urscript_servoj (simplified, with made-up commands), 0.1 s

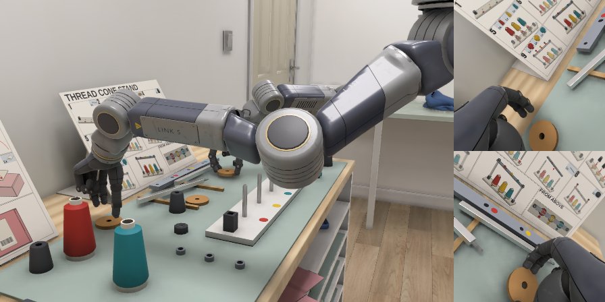R joints 22 57 -78 79 22 -75 62, 593 -73 28, 1 0 -100, 99 -12 1, 47, tips 15 11 124, 23 73 125, 6 73 125, -10 40 60, -21 40 54. L joints 38 63 -53 45 66 -61 -35, 677 321 47, 1 -1 -100, -90 45 -1, 60, tips 15 -9 124, 24 -85 126, 7 -85 125, -10 -40 66, -21 -39 59. Torso joints 570. Base. Camera 117 961 372, 40 -88 -25, -91 -42 0
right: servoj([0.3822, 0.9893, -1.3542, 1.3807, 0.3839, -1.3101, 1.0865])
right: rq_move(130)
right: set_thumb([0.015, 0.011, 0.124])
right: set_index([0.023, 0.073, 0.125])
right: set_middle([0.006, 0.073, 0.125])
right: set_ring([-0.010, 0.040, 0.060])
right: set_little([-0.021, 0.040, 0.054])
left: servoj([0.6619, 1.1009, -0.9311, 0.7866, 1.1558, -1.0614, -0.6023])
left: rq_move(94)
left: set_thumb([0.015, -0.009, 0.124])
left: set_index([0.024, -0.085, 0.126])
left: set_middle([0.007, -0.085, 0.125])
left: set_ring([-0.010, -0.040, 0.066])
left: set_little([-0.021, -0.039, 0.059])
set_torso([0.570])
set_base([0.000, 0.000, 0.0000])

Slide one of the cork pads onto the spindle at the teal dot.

right: servoj([0.3911, 1.0309, -1.3525, 1.4672, 0.4273, -1.3833, 1.0874])
right: rq_move(169)
right: set_thumb([0.015, 0.021, 0.123])
right: set_index([0.024, 0.069, 0.125])
right: set_middle([0.006, 0.070, 0.124])
right: set_ring([-0.010, 0.040, 0.059])
right: set_little([-0.021, 0.040, 0.053])
left: servoj([0.6645, 1.0992, -0.9318, 0.7910, 1.1547, -1.0616, -0.6011])
left: rq_move(95)
set_base([0.000, 0.000, -0.0001])
